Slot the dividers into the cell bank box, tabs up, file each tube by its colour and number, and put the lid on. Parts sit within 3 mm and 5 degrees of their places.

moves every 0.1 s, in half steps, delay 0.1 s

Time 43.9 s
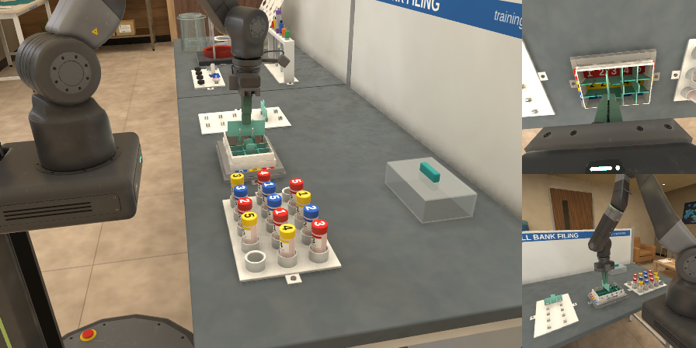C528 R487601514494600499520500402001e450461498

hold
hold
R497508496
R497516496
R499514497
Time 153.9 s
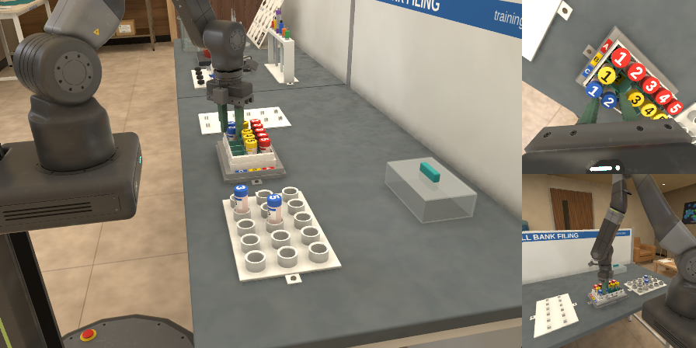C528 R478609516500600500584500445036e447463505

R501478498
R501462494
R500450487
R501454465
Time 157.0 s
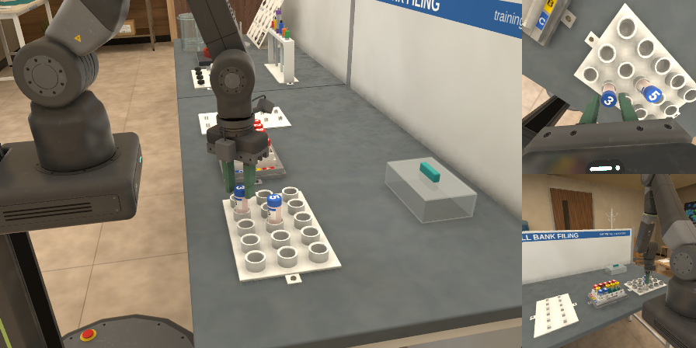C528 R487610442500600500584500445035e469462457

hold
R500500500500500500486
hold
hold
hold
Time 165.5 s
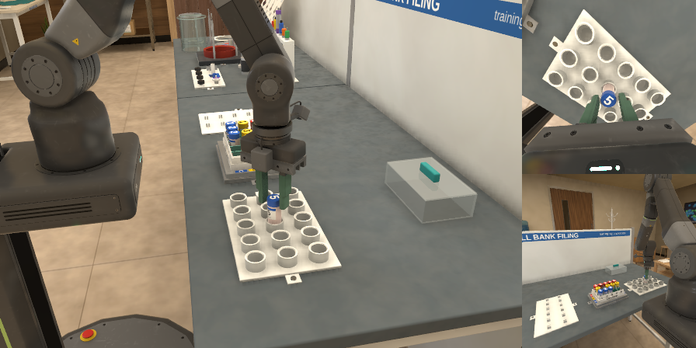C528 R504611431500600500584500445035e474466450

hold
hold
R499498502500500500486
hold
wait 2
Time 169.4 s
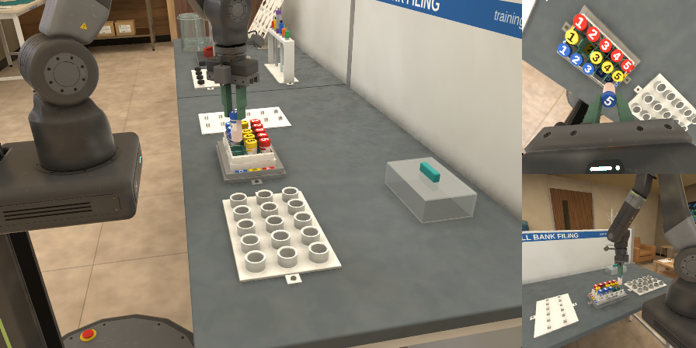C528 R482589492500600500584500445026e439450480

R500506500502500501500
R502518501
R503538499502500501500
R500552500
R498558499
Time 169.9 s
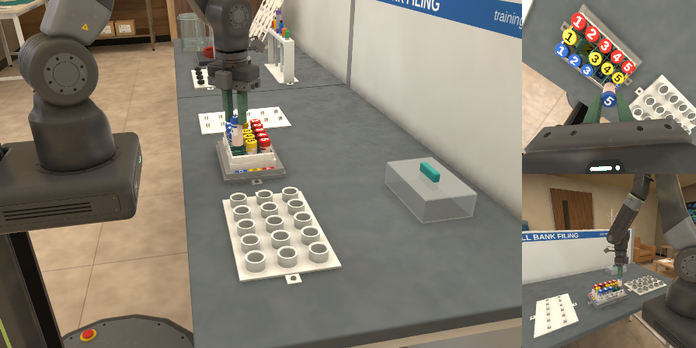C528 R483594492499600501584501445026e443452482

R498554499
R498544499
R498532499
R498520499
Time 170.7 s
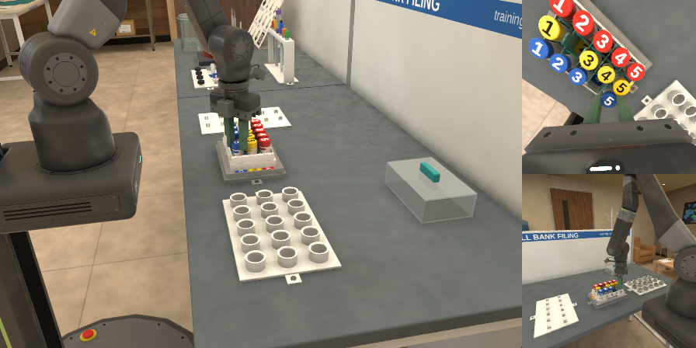C528 R483608492499600502584501445026e455461491

hold
hold
hold
hold
hold
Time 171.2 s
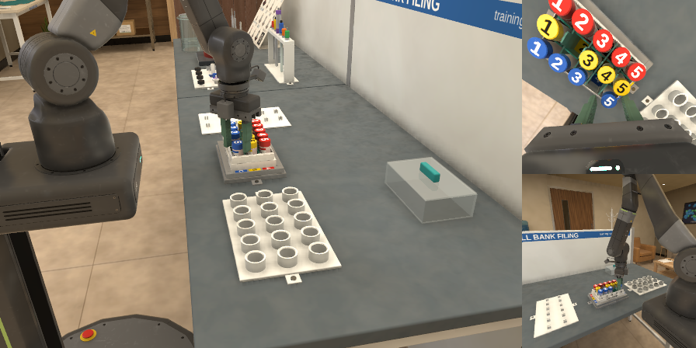C528 R483609492499600501584501445045e456462492

R499490497
R501476498
R504460497
R512446494500496500500
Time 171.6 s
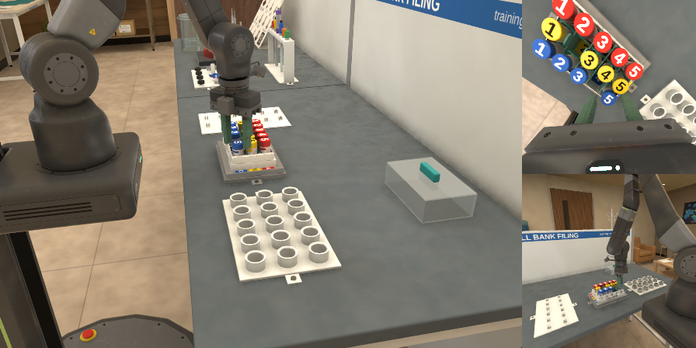C528 R483605492499600502584501445045e454460490

R532450489500492500500
R560470480500488500500
R589488471500482500500
R607498465498476499500
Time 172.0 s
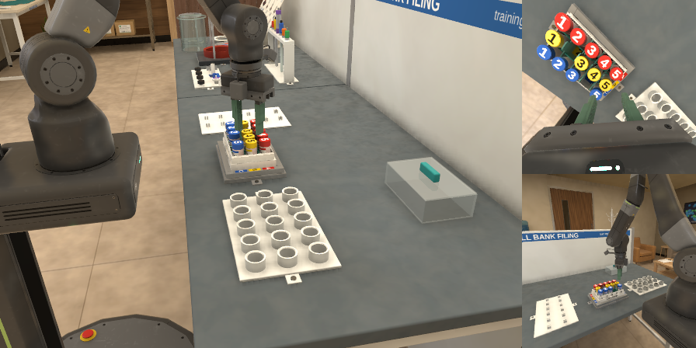C528 R493597489499600502588501452045e450456483

R615500462498474499500
R618500461500474500500
R618498461501474498500
R618498461499474497500
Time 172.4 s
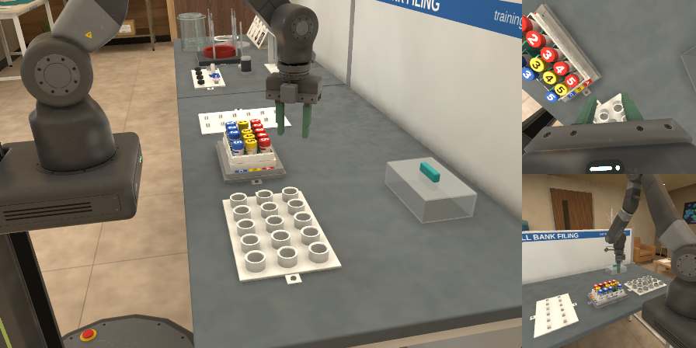C528 R518597481499600501595502469045e463462478

R617498463499474497500
R617500463499474497500
R618500461499474497500
R618498461498474499500
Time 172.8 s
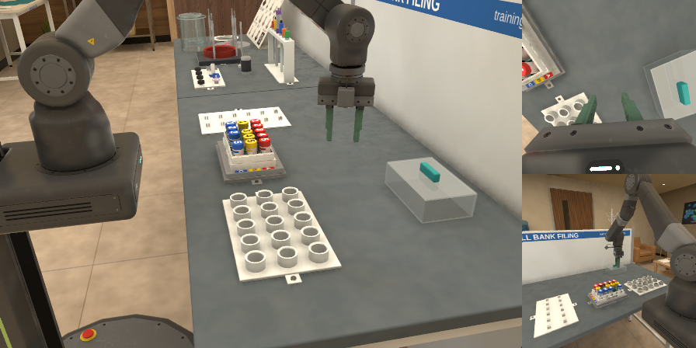C528 R544597473499600501599501489045e477471473

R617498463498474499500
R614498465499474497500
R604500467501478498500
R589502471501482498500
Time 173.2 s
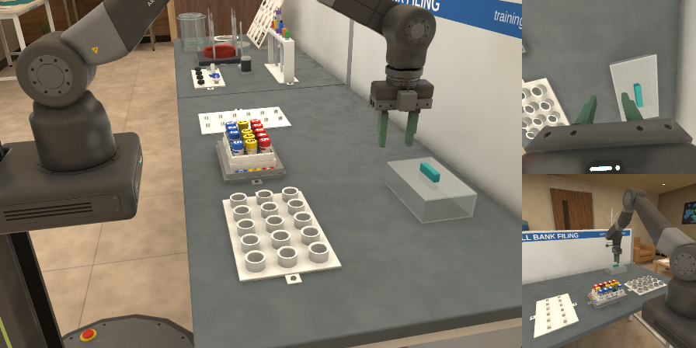C528 R570597465499600500600501509045e491485469

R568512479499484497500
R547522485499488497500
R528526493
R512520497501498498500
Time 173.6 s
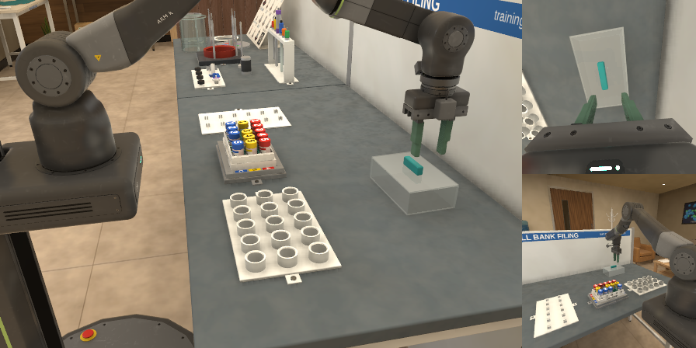C528 R583601461500600500598500519045e500499467

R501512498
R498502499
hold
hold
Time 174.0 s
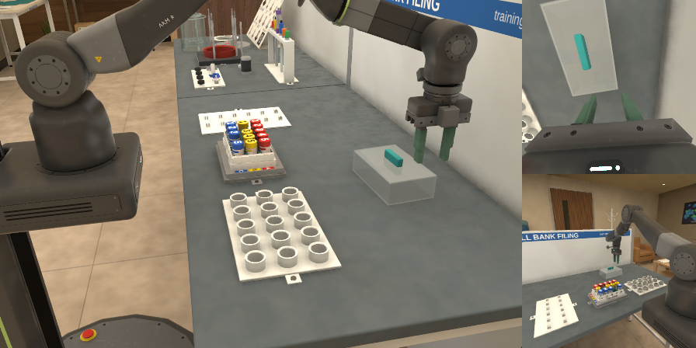C528 R584603460500600500598500519045e502502466

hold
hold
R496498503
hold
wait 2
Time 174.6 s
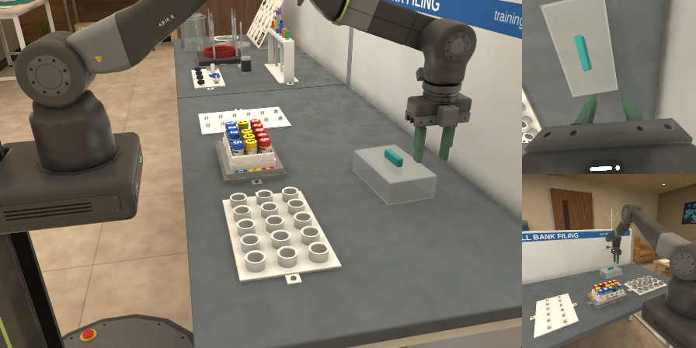C528 R584603461500600500598500519045e501502467

R492498507500498500500
R483498521
R468496540500496500500
R455498558500492500500
R450498563500490500500
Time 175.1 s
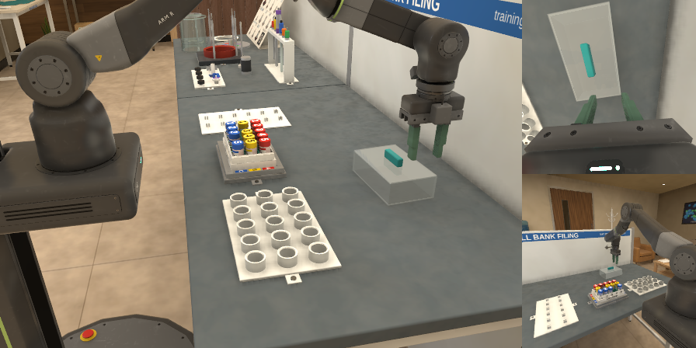C528 R581603465500600500598500521045e499499469

R455502558500492500500
R467512542500494500500
R478526527
R489534515
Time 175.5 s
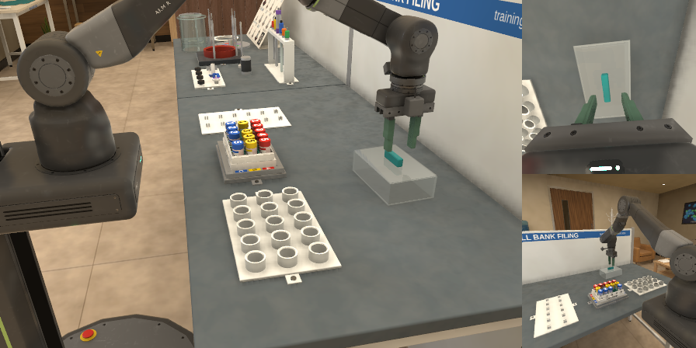C528 R572604477500600500596500527045e495493476

R494536504
R496528498
R498516499
hold
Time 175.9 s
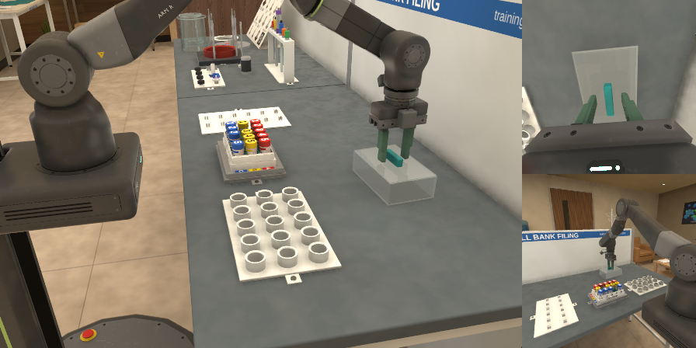C528 R570612479500600500596500527045e496496477

R498500499
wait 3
R498498499500500500460
R498498499500500500460
R500498500500500500460
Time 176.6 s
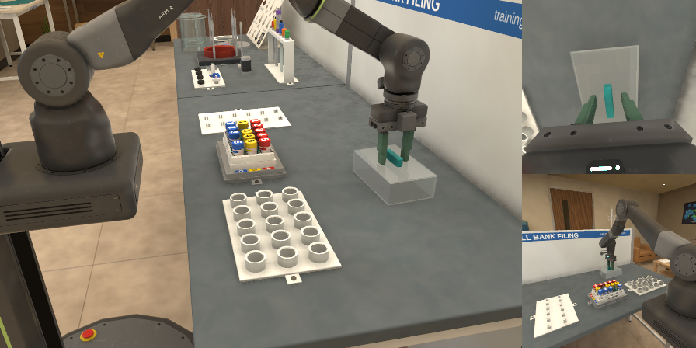C528 R570612479500600500596500527045e497497477

R500500500500500500463
R497500501
hold
R497498501
R498490499
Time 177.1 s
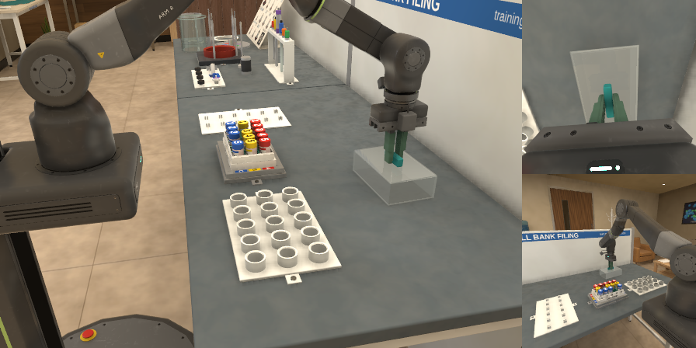C528 R570612479500600500596500527013e497497477

R498478499
R496458500
R489438504
R468428511
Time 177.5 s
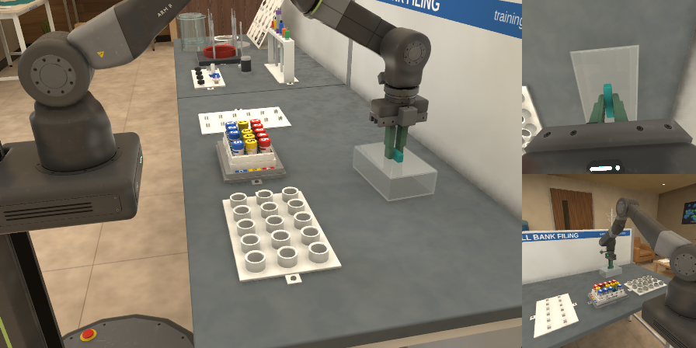C528 R570608479500600500596500527013e495494477

R443426522
R414424532500502500500
R394426541
R384440545500502500500
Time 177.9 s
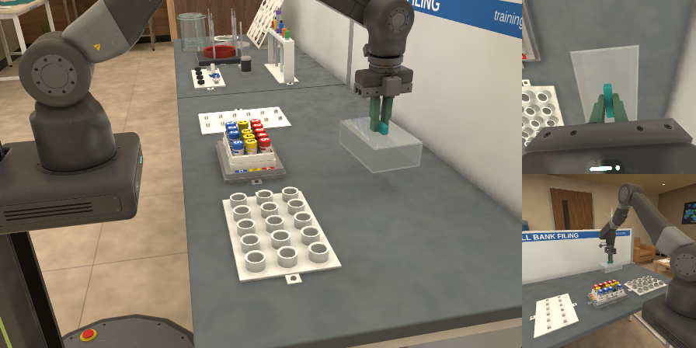C528 R559593483500600500596500527013e484479478

R381456546500504500500
R379476545499504502500
R379490545
R379498545499502502500
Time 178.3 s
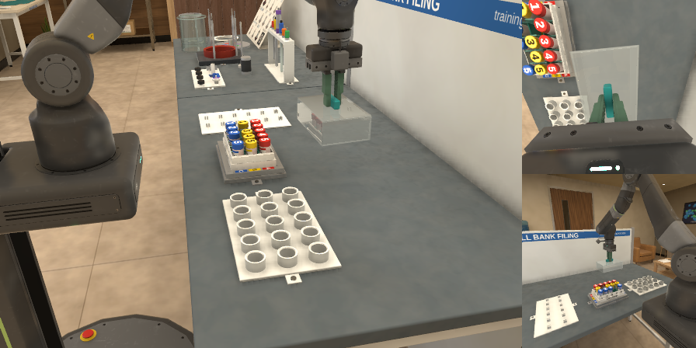C528 R534583493501600500597499524013e464463481

R379498545502504501500
R382498544
R387498542500502500500
R401498537499502502500
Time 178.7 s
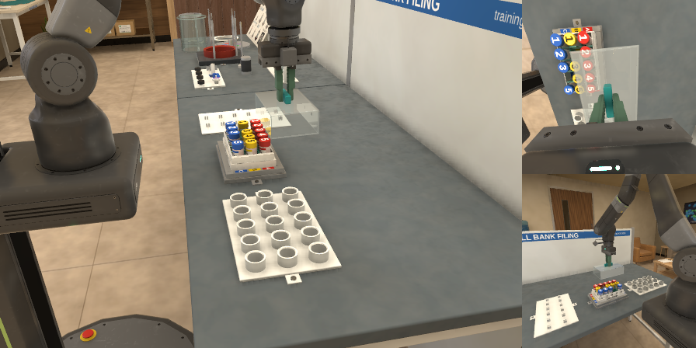C528 R508583503501600500597499522013e449455483

R417498530
R441500521502502501500
R462504515
R479516508
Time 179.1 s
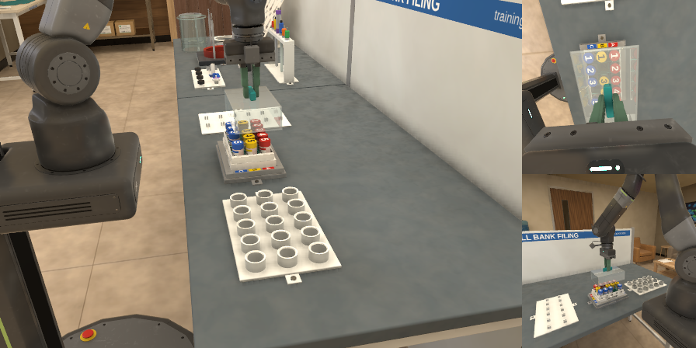C528 R490583509501600500598500521013e438451485

R492526503
R498524499
R501516498
R499506497
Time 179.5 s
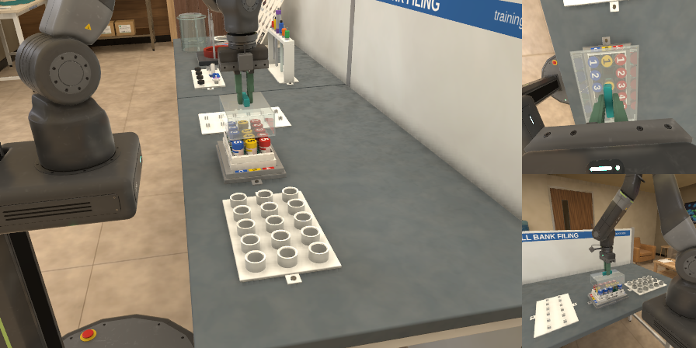C528 R487588511500600500598500521013e440453488

hold
hold
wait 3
R499500497
hold
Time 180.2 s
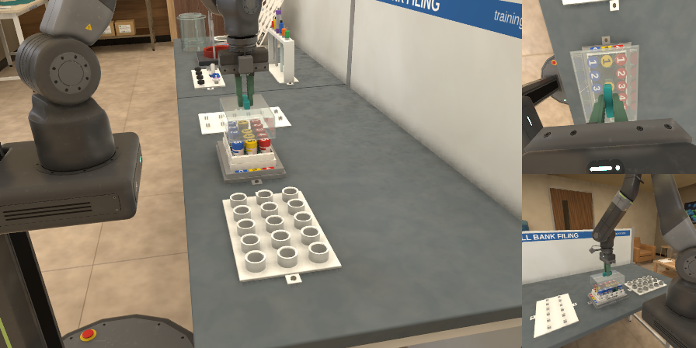C528 R487589511500600500598500521013e440453488

hold
hold
R499504497
R500514496
R499524497
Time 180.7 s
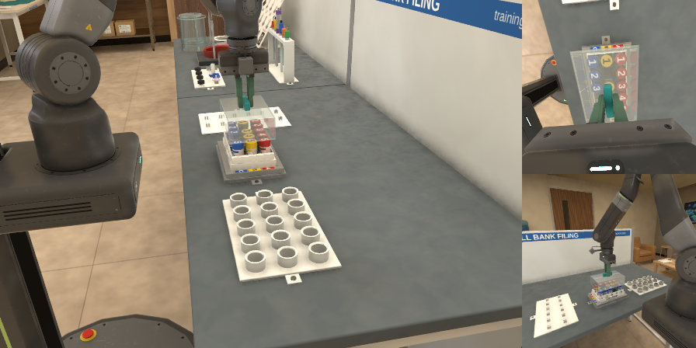C528 R487590510500600500598500521013e441454489

R498528499
R500528500
R499524497
R499520497
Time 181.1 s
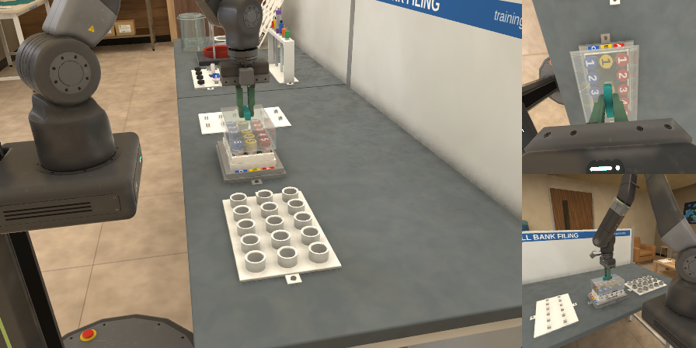C528 R487595510500600500598500521013e445456492

R499518497
R498516499
R498518499
R498522499
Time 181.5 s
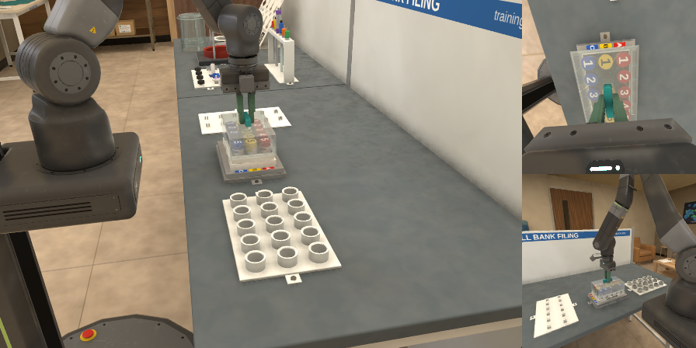C528 R487600510500600500598500521013e447459495

R498526499
R499524497
R499522497
hold
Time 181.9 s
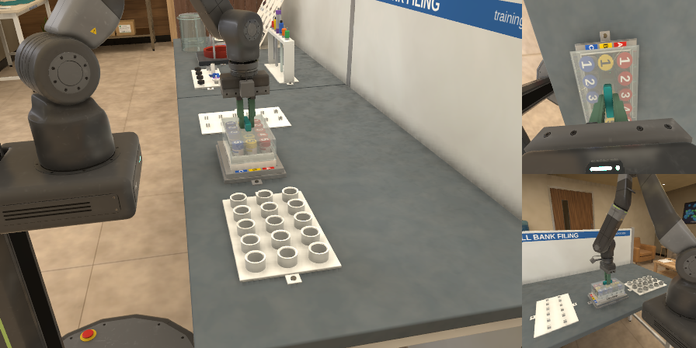C528 R488602510500600500598500521013e449460497

hold
R499510497
R499504497
R499502497
hold
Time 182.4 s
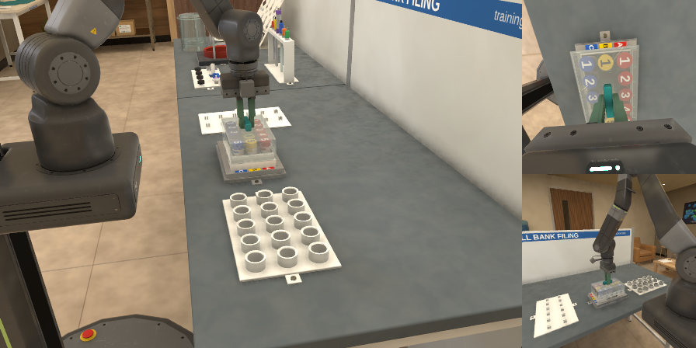C528 R488602510500600500598500521013e449460496

hold
R499504497500500500532
hold
hold
hold
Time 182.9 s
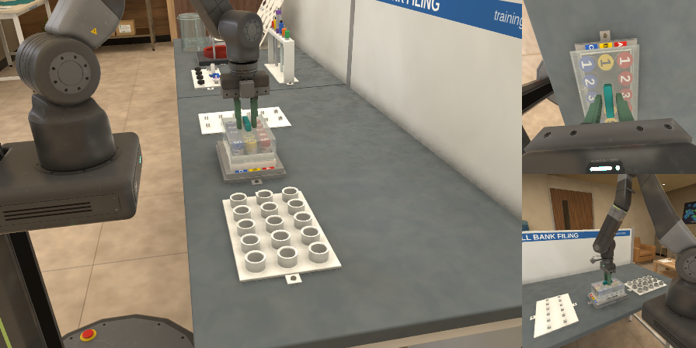C528 R488603510500600500598500521036e449461497

hold
hold
R496496498
R496484498
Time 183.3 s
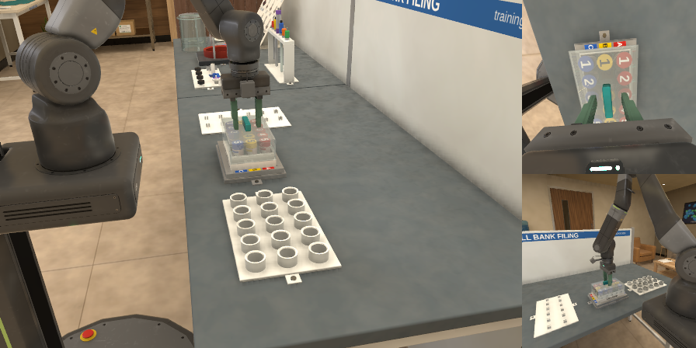C528 R488603510500600500598500521045e450461497

R498462499
R498436499
R498418499
R499412497
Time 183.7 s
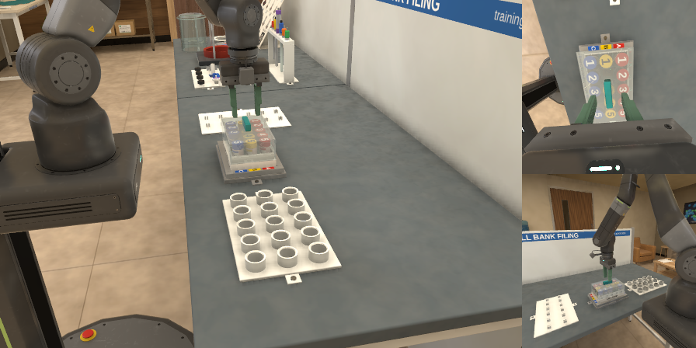C528 R488593510500600500598500521045e444456492

R499416497
R498424499
R498442499
R498464499
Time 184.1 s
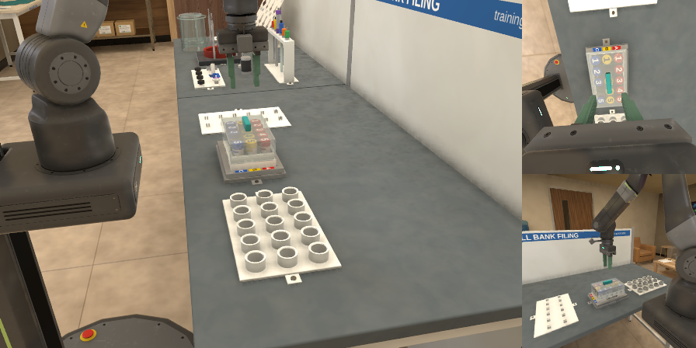C528 R487575510500600500598499521045e433449481

R501482498
hold
R500498500
hold
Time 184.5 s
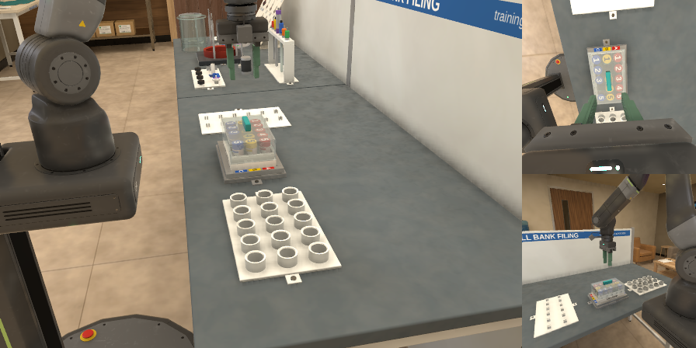C528 R487572510500600500598500521045e430447478

hold
hold
hold
hold
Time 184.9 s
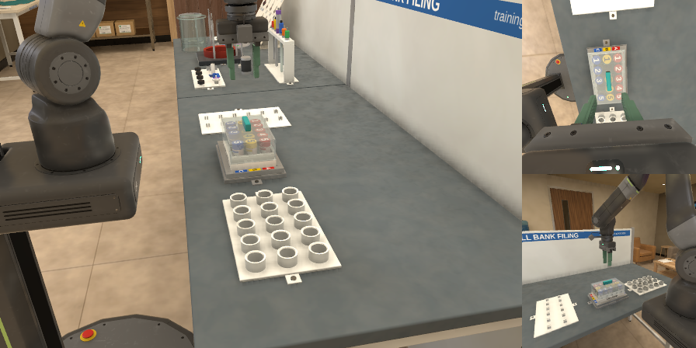C528 R487572510500600500598500521045e430447478

hold
hold
hold
hold
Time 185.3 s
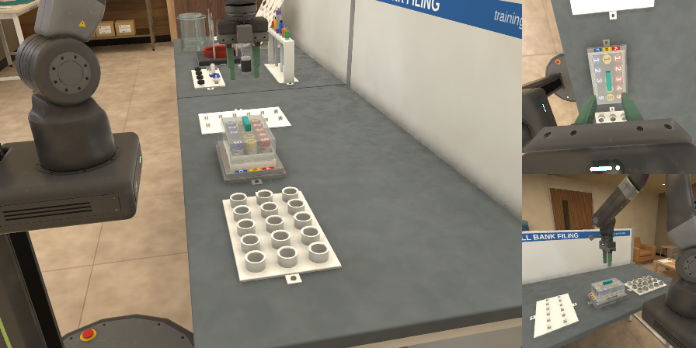C528 R487572510500600500598500521045e430447478

done
